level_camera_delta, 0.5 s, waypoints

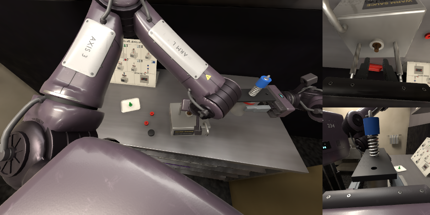R 291 315 255, -100 3 -3, -3 0 100, 48. L 141 441 324, 8 82 57, -99 -1 15, 30. Base. Camera 607, 0 81 59, 100 0 0

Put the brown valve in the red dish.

R500499499500500500482 L502537501500500499500 B500500500
